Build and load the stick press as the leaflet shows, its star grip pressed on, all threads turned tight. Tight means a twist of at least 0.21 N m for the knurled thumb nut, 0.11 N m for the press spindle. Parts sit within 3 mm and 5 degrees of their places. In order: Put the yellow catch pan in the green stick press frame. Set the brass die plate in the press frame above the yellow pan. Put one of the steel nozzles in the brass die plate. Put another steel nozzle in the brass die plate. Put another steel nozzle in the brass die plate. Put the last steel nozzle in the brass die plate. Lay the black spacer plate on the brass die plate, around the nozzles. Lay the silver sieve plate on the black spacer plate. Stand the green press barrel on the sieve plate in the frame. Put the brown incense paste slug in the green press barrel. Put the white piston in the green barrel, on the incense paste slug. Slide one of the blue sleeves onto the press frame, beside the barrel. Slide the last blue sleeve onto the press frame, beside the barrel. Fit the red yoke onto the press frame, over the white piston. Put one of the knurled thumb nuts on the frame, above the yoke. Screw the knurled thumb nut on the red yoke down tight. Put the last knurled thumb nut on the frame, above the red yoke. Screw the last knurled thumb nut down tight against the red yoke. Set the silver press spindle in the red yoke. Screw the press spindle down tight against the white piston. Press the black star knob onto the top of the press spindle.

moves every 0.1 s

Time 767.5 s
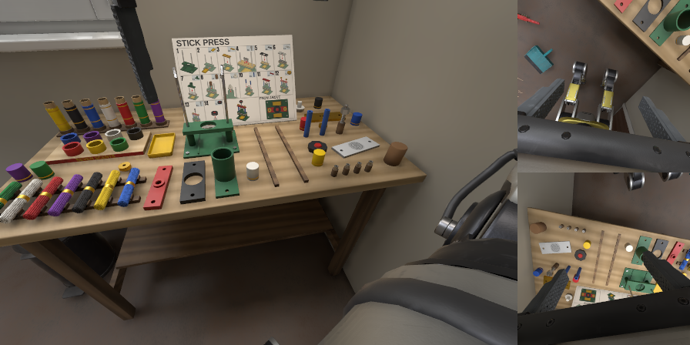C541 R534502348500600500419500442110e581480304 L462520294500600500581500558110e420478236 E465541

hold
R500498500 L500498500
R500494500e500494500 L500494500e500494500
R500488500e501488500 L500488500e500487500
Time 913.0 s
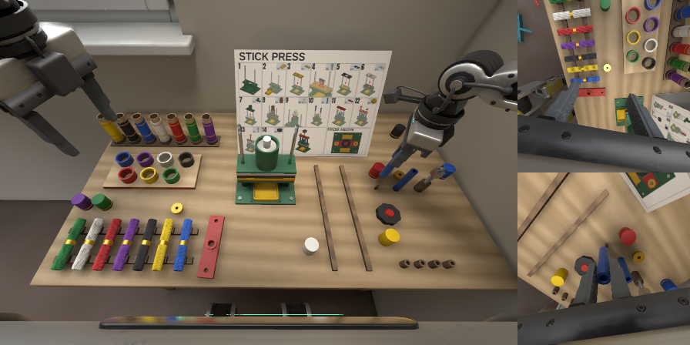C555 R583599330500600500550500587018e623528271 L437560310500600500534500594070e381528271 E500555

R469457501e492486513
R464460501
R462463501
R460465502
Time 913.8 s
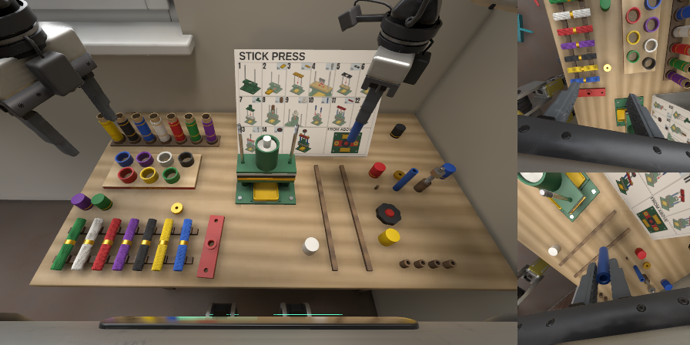C555 R549566331501600500550500587018e608515289 L437559310500600500534500594070e381528271 E500555

R453474502
R452476501
R452478501
R451479502
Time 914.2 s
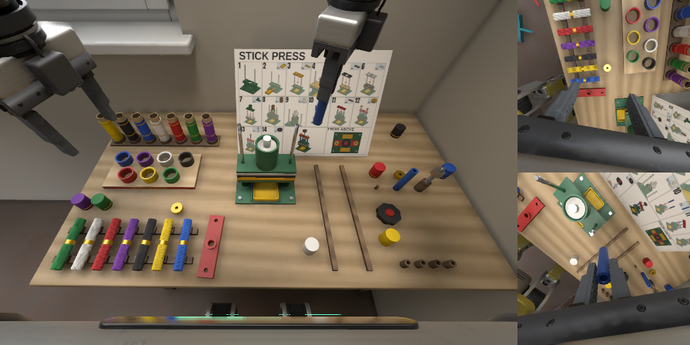C555 R528555332501600500550500587018e592508299 L437559310500600500534500594070e381528271 E500555

R450482502
R449485502
R449490502e454490509
R451496502e454493507
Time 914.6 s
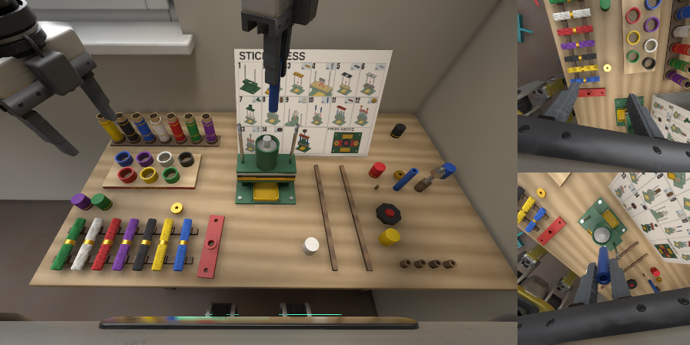C555 R506549332501600500550500587018e571504305 L437559310500600500534500594070e381528271 E500555

R460506501e464501505
R470515501e474506504
R483518501
R494517501
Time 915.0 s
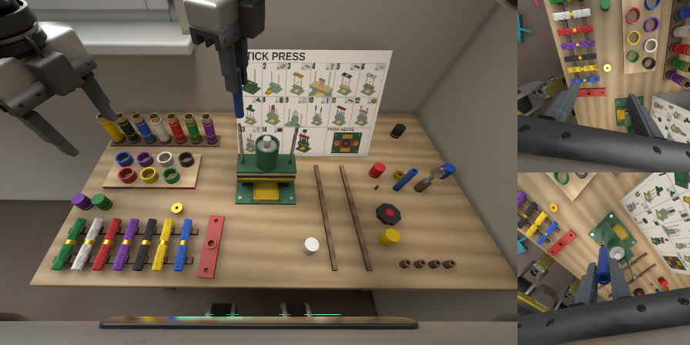C555 R492554333501600500550500587018e558505306 L437560310500600500534500594070e381528271 E500555

R499510500
hold
hold
R501500500
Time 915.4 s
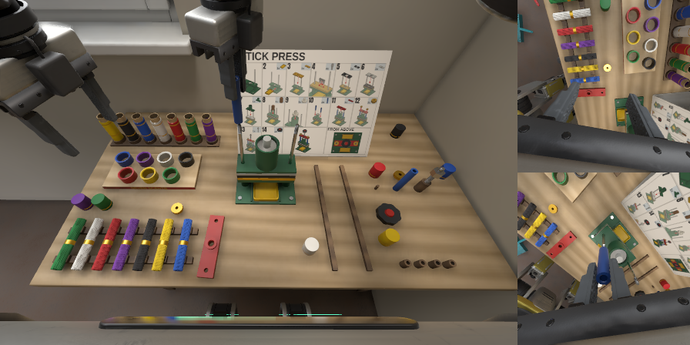C555 R491557333500600500550500587018e558507307 L437560310500600500534500594070e381528271 E500555

R501502500
R500504500
R500505500
R500505500
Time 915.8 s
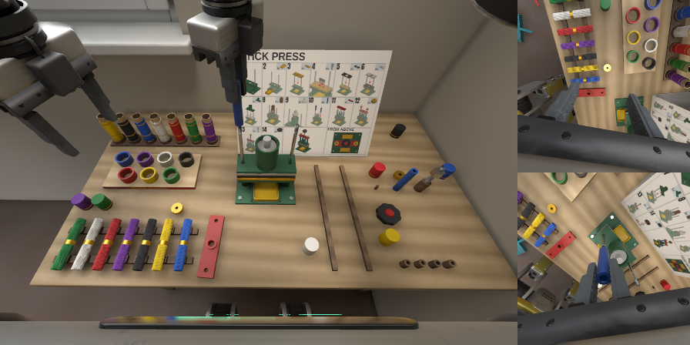C555 R492559333500600500550500587018e559508307 L437560310500600500534500594070e381528270 E500555

R500504500
R500504500
R500504500
R500504500
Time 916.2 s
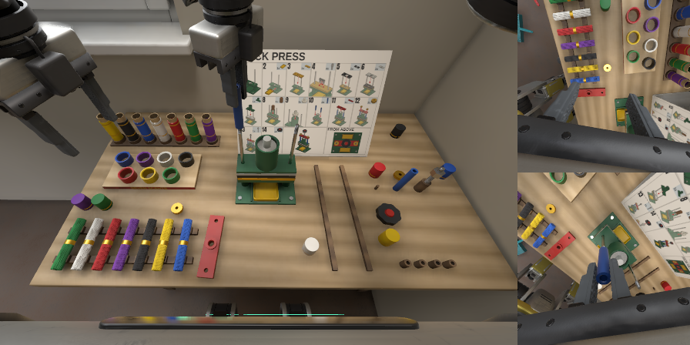C555 R492561333500600500550500587018e559509307 L437560310500600500534500594070e381528270 E500555

R500503499
hold
hold
hold
R500507500
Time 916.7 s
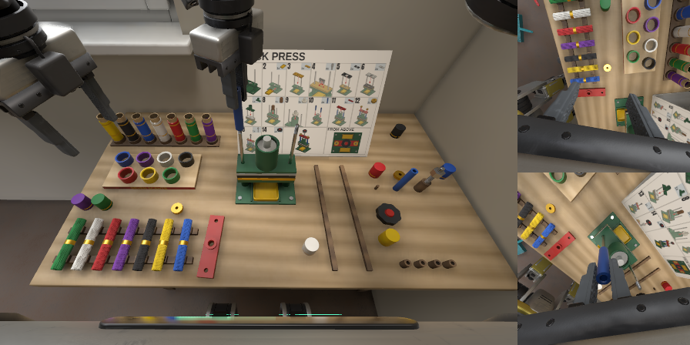C555 R492562333500600500550500587018e559509307 L437560310500600500534500594070e381528270 E500555

R500516500
R500526500
R500532500
R500536500
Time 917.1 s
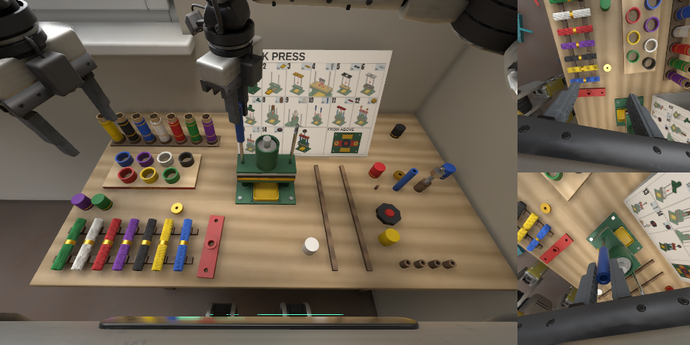C555 R492572333500600500550500587018e559514309 L437560310500600500534500594070e381528271 E500555

R500537500
R500534500
R500529500
R500521500
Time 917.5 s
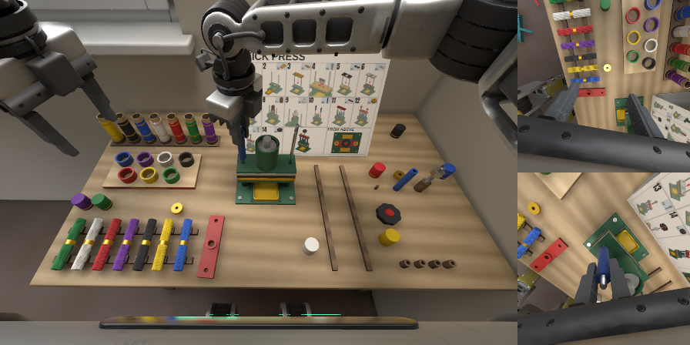C555 R492587333500600500550500587018e559522310 L437560310500600500534500594070e381528271 E500555

R500514500
R500507500
hold
hold
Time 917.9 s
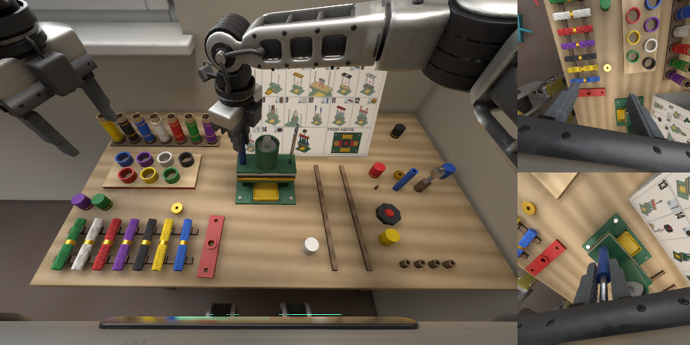C555 R492591333500600500550500587018e559524310 L437560310500600500534500594070e381528271 E500555

R500501500500500501512
hold
hold
hold
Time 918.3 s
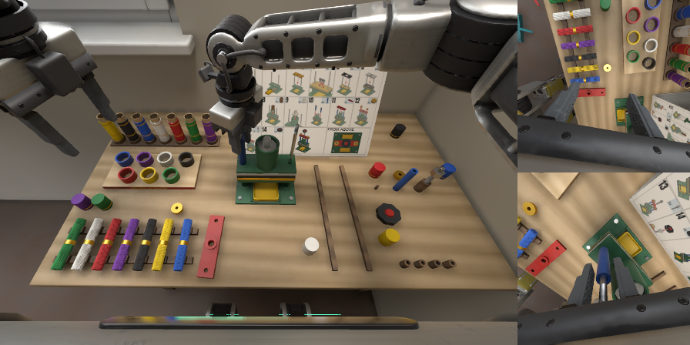C555 R492592333500600500550500587030e559524310 L437560310500600500534500594070e381528271 E500555

R500494500
R501483500
R507473498
R517466495
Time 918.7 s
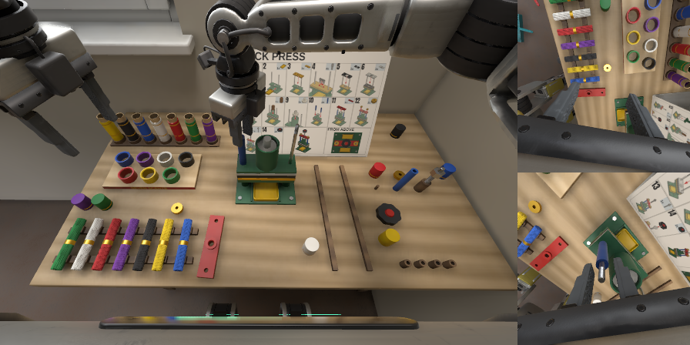C555 R494583332499600500550500587030e561521309 L437560310500600500534500594070e381528271 E500555

R529465494
R539471491
R547479489
R551486489
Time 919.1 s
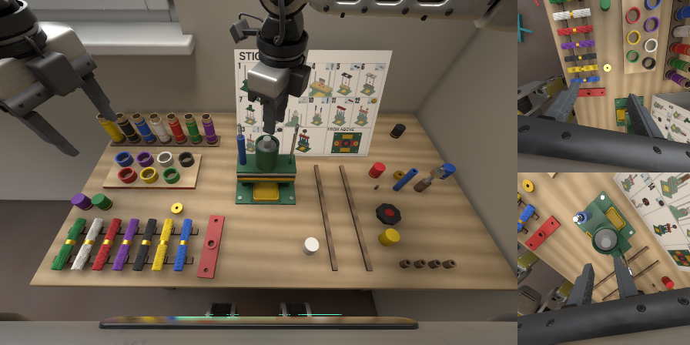C555 R512571328499600501550500587030e578514306 L437560310500600500534500594070e381528270 E500555

R553492490e547494480
R553497492
R553501493
R554504495
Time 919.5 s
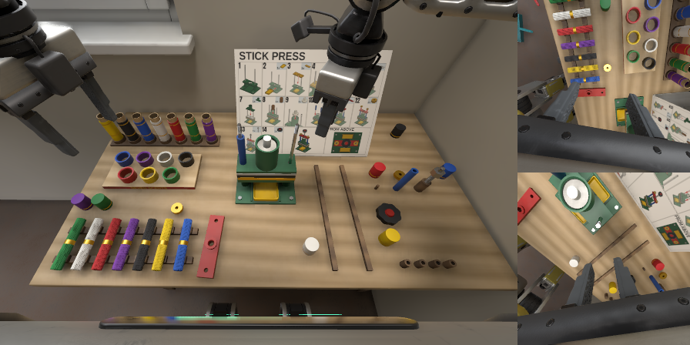C555 R536570325499600500550500587030e599513295 L437559310500600500534500594070e381528271 E500555

R554506497499501499503
R553508498
R553511499500500499500
R553513501e527508468
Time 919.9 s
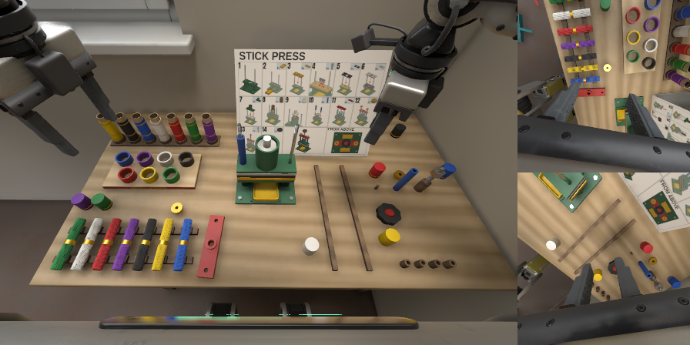C555 R560574324500600500550500586033e615518282 L437559310500600500534500594070e381528271 E500555

R552515503
R550517505
R549520506
R549523507
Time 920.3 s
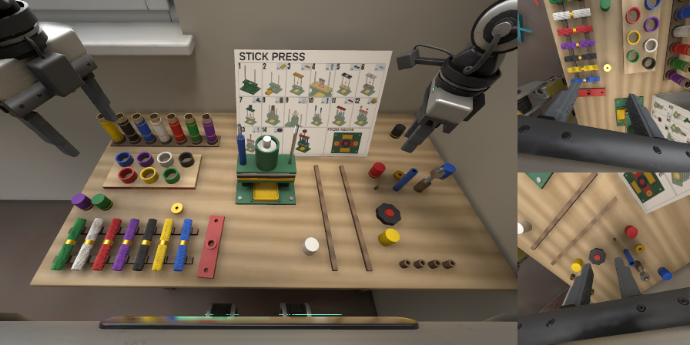C555 R582582327500600500550500586033e624522269 L437560310500600500534500594070e381528270 E500555

R546526507
R543530507
R537534507
R528535506
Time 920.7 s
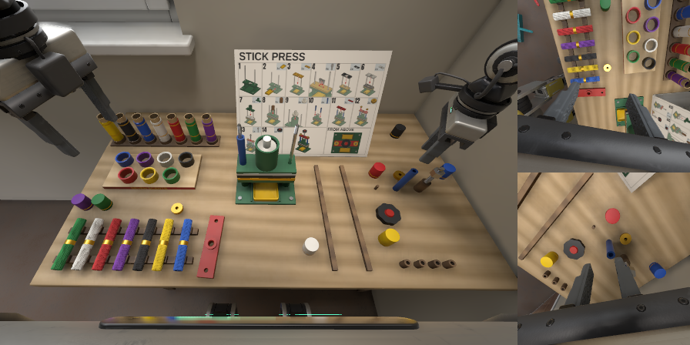C555 R600597330500600500550500586033e626527264 L436560310500600500534500594070e381528270 E500555

R517532503
R508525502
R502515501
hold
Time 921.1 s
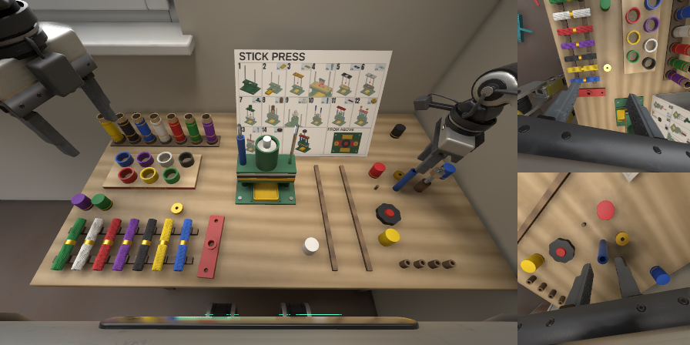C555 R603606330500600500550500586033e626530265 L436560310500600500534500594070e381528270 E500555

hold
hold
R500500500
R500504500e500497501
R500511499
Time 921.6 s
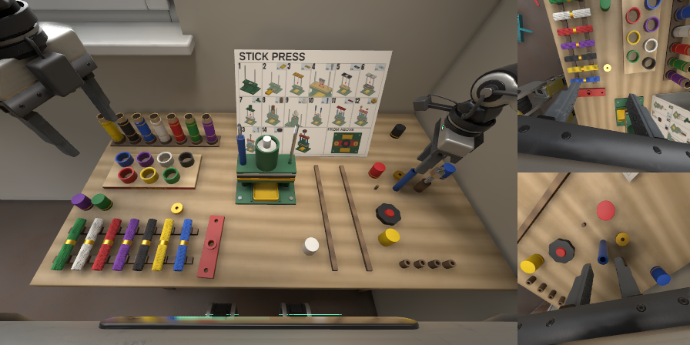C555 R603607330500600500550500586033e626529265 L437560310500600500534500594070e381528271 E500555

R499518500
R500524500
R500524499
R500518499
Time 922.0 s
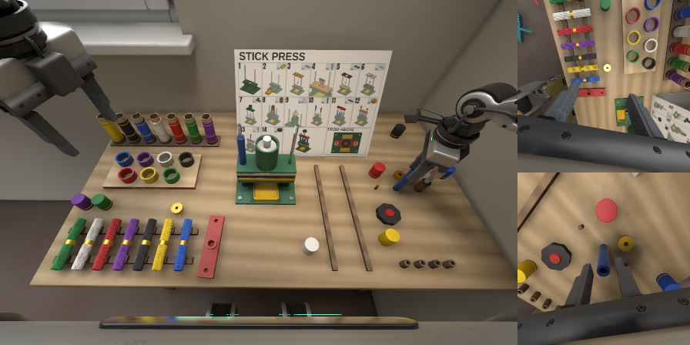C555 R603616330500600500551500586033e625532267 L437560310500600500534500594070e381528270 E500555

R500511500
R500505500
hold
R500500500
R500500500500500500478
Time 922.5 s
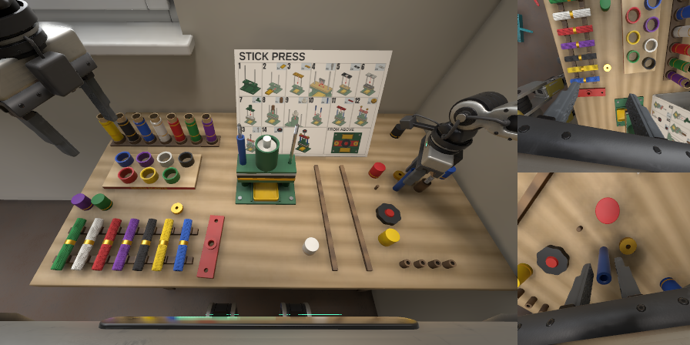C555 R603619330500600500550500586033e624533268 L437560310500600500534500594070e381528271 E500555

hold
hold
hold
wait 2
R500489500500500500504
